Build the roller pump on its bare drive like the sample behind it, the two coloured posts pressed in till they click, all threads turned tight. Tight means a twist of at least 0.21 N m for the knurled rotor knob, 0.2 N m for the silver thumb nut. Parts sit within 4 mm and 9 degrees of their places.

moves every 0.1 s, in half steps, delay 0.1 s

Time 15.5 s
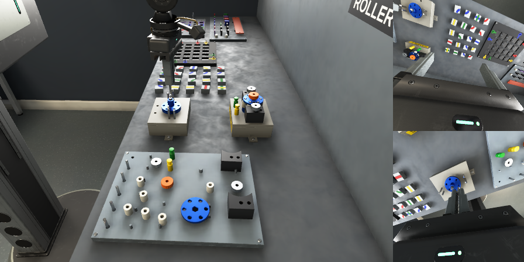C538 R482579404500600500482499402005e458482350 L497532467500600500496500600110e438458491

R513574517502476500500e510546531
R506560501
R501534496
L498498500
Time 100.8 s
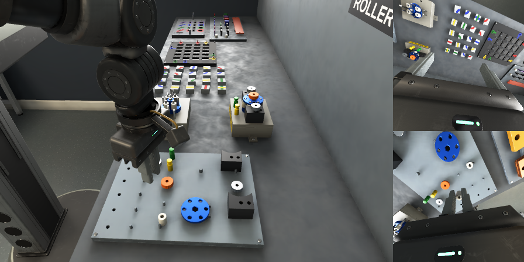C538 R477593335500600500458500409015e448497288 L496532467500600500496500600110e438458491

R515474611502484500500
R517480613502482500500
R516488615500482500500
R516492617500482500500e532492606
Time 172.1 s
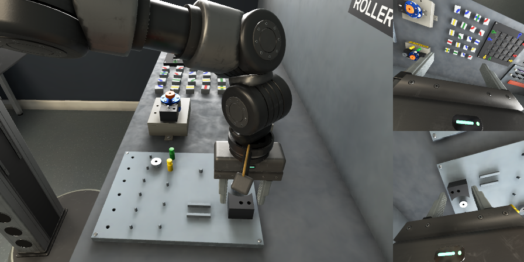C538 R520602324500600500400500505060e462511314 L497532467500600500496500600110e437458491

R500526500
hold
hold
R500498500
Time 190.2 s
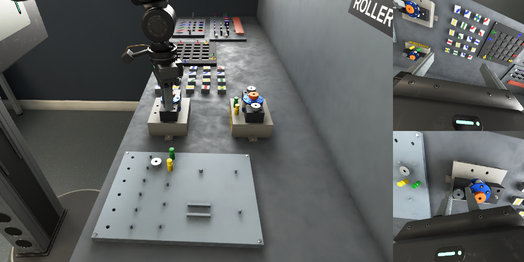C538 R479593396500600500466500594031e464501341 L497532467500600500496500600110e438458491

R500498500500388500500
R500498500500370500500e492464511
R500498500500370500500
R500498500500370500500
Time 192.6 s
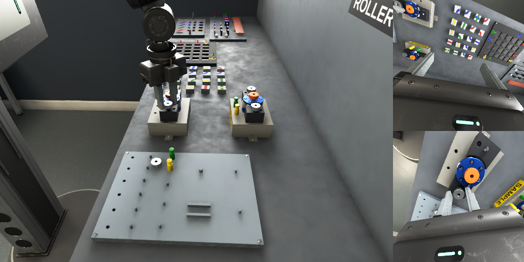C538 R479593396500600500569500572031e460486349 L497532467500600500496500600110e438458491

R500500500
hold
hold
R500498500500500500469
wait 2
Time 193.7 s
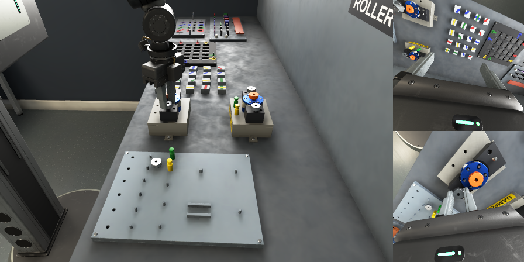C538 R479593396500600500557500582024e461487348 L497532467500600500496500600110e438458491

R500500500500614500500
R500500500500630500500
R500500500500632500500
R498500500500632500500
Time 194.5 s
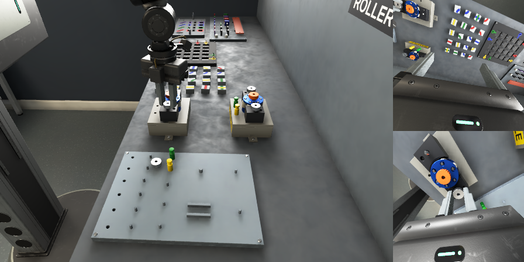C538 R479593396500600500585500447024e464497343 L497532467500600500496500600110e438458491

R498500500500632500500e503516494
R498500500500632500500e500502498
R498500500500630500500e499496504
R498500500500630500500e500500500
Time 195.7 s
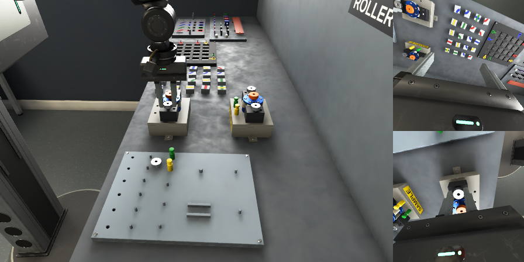C538 R479593396500600500400500509024e464500342 L497532467500600500496500600110e438458491

R500500500500632500500e500502498
R500498500500632500500
R500498500500606500500
R500498500500558500500
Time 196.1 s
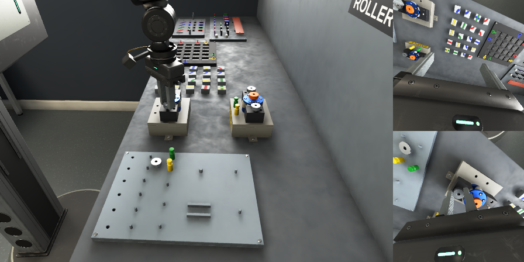C538 R479593396500600500444500583024e464501342 L496532467500600500496500600110e438458491

hold
hold
hold
hold
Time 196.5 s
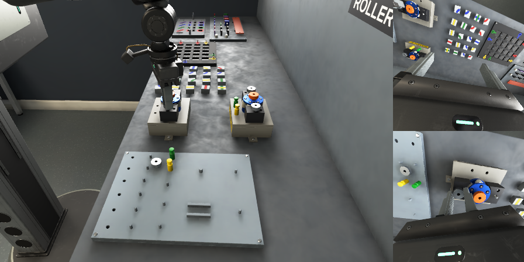C538 R479593396500600500467500594024e465503341 L497532467500600500496500600110e438458491

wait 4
R500498500500500500510
R500498500500500500507
hold
hold
R498498500500474500500
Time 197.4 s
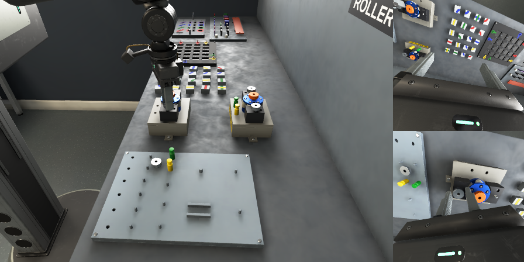C538 R479593396500600500467500594031e465503341 L497532467500600500496500600110e438458491

R498500500500426500500e497480506
R500500500500388500500
R500500500500372500500
R498498500500370500500e494472511
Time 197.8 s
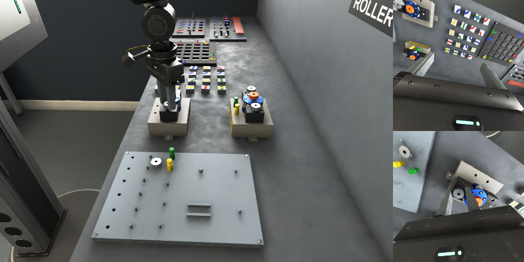C538 R479593396500600500432500573031e464500342 L497532467500600500496500600110e438458491

R498500500500368500500
R500500500500370500500e491468513
R500500500502368500500
R500498500502366500500
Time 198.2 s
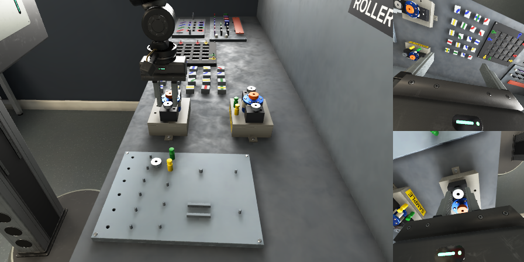C538 R479593396500600500400500494031e463494344 L497532467500600500496500600110e438458491

R498500500500368500500e491470517
R500500500500370500500
R500500500500368500500
R500498500500368500500e494484509
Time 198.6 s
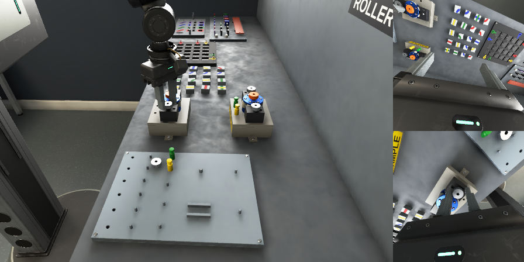C538 R479593396500600500442500419031e461489347 L497532467500600500496500600110e438458491

R500498500500370498500
R500500500500368500500e500498500
R500500500500366500500
R500500500500368500500e501502494
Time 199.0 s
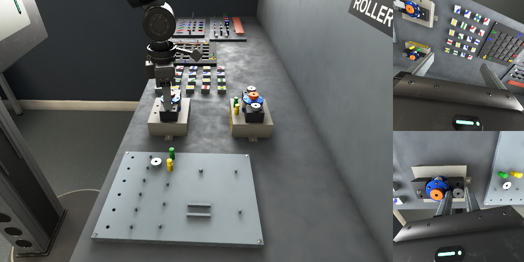C538 R479592396500600500527500404031e460486349 L497532467500600500496500600110e438458491

R500500500500368500500e500502498
R498500500500368500500e501504496
R500500500500368500500e500498502
R500500500500368500500e500498500
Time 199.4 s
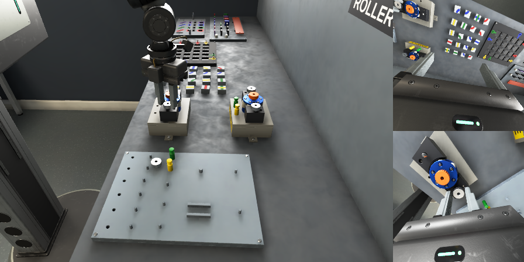C538 R479593396500600500592500460031e460486349 L497532467500600500496500600110e438458491

R500500500500370500500e501500496
R500500500500368500500e500500500
R500500500500368500500e500502498
R500498500500394500500
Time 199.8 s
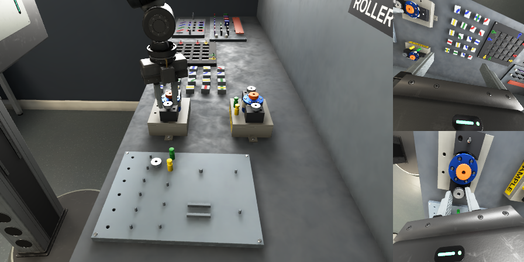C538 R479593396500600500589500546031e460486348 L497532467500600500496500600110e438458491

R498500500500442500500
R500498500500480500500
hold
hold
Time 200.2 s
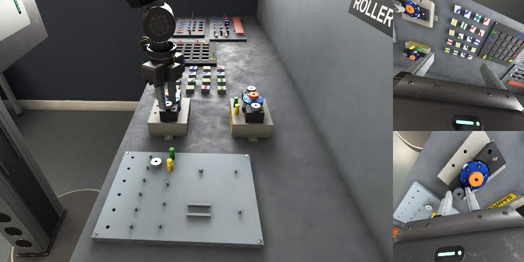C538 R479593396500600500558500582031e460486349 L497532467500600500496500600110e438458491

R500500500500502500469
hold
R498500500
hold
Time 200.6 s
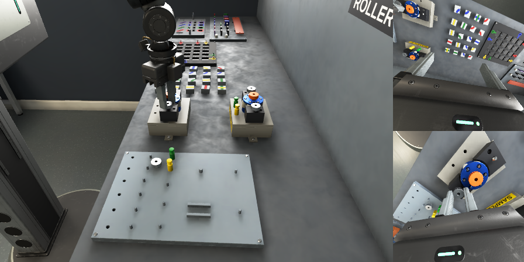C538 R479592396500600500558500582025e460486349 L497532467500600500496500600110e438458491

R498500500500508500500
R498500500500548500500
R498500500500594500500
R498500500500626502500
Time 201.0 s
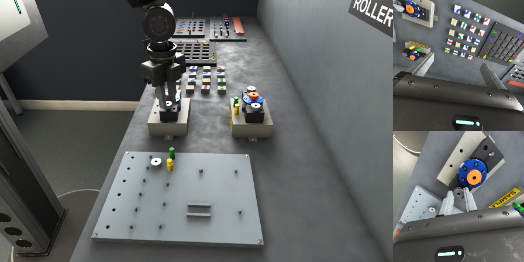C538 R479592396501600500572500569024e460486348 L497532467500600500496500600110e438458491

R498500500500634502500
R498500500500632500500
R498500500500630500500
R498500500500632500500
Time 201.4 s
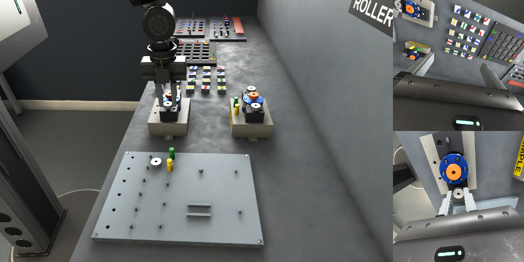C538 R479592396500600500599500489024e462492345 L497532467500600500496500600110e438458491

R498500500500632500500
R498500500500632500500
R498500500500632500500
R498500500500634500500e501506494
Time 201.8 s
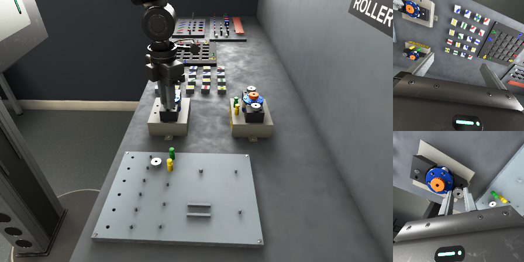C538 R479593396500600500563500422024e464498342 L497532467500600500496500600110e438458491

R498500500500630500500
R498500500500632500500e498490500
R498500500500632500500
R498500500500632500500e500496500
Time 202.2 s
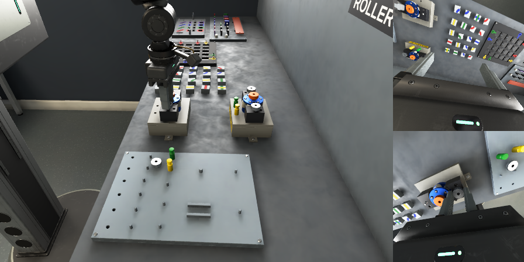C538 R479593396500600500468500405024e464500342 L497532467500600500496500600110e438458491

R498500500500632500500e500498500
R498500500500630500500e499496504
R498498500500632500500e500500502
R498498500500634500500e500504498
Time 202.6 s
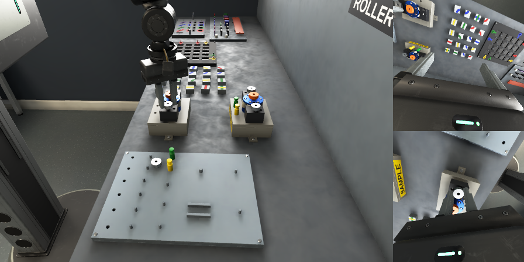C538 R479593396500600500406500465024e464499342 L497532467500600500496500600110e438458491

R498498500500634500500e500500500
R498498500500630500500e500502498
R498498500500630500500e500496502
R498498500500630500500e500502500
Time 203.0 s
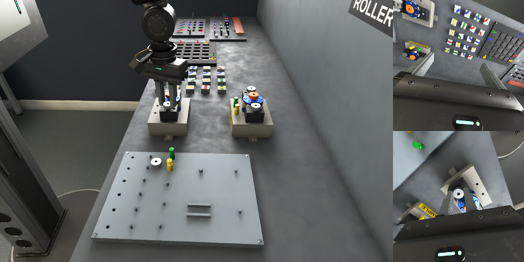C538 R479593396500600500414500551024e464500342 L497532467500600500496500600110e438458491

R498498500500624500500
R498498500500584500500
R498498500500538500500
hold
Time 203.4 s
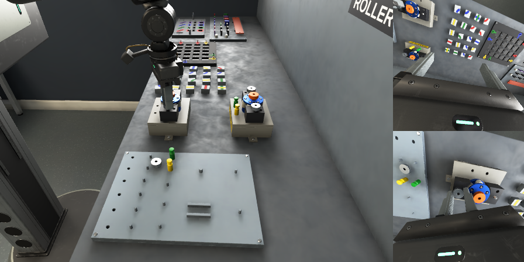C538 R479593396500600500467500594024e464502341 L497532467500600500496500600110e438458491

hold
hold
R498498500500500500510
R498498500500500500507
hold
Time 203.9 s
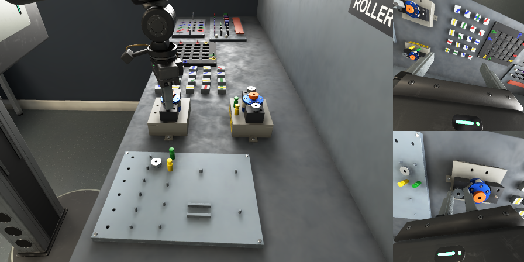C538 R479593396500600500468500595025e465502341 L497532467500600500496500600110e438458491

hold
R500500500500472500500
R502500500500426500500e497480506
R500500500500386500500
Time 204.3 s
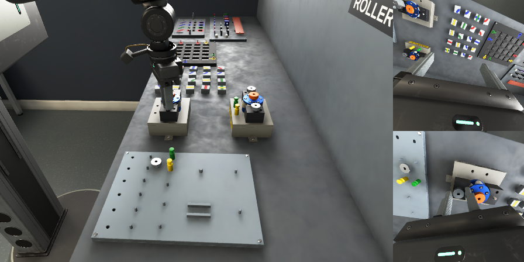C538 R479592396500600500457500590031e464502341 L497532467500600500496500600110e438458491

R500500500500370500500
R498500500500368500500e494472511
R500500500500368500500
R500498500500370500500
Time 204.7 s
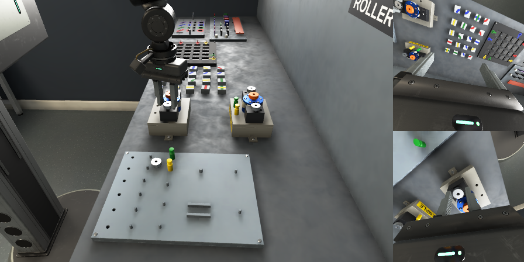C538 R479593396500600500404500526031e464497343 L497532467500600500496500600110e438458491

R500500500500370500500e491470515
R500498500500368500500
R500498500500368500500
R500498500500368500500e491470517
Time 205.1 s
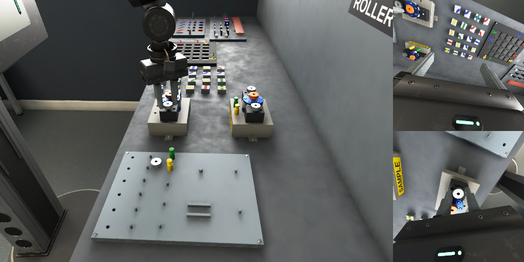C538 R479593396500600500418500442031e462491346 L497532467500600500496500600110e438458491

R500500498500368500500
R500500500500368500500e494484509
R500500500500370500500e498496500
R498500500500368500500e501502496
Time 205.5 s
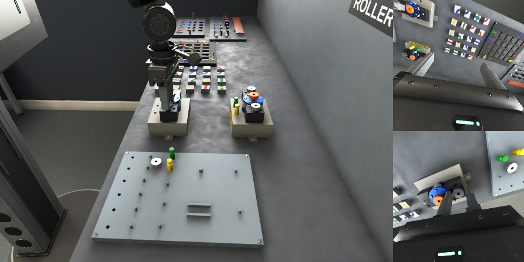C538 R479592396500600500493500400031e460486349 L496532467500600500496500600110e438458491

R500500500500368500500e501502496
R500500500500366500500
R500500500500368500500e500500498
R500498500500368500500
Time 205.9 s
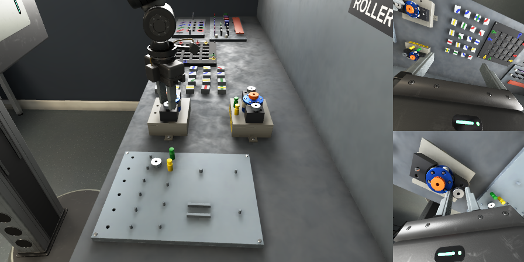C538 R479592396500600500574500432031e460486349 L497532467500600500496500600110e438458491

R498500500500368500500e503506494
R500500500500368500500
R498502500500370500500e501504496
R500500500500368500500
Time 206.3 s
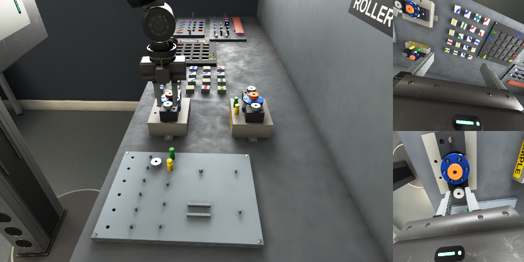C538 R479593396500600500599500514031e460486349 L497532467500600500496500600110e438458491

R500500500500366502500e501502494
R500498500500394500500
R500500500500440500500
hold
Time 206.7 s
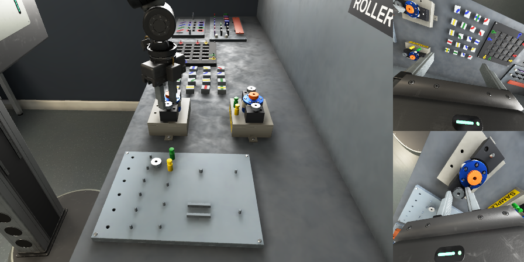C538 R479592396500600500560500580031e460486349 L497532467500600500496500600110e438458491

hold
hold
R498498500500502500469
hold
hold
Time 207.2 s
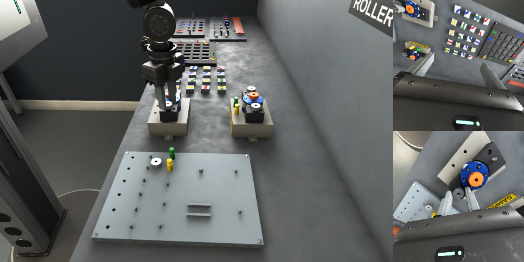C538 R479592396500600500558500582031e460486349 L497532467500600500496500600110e438458491

hold
hold
hold
R500500498500526500500
R500500498500574500500
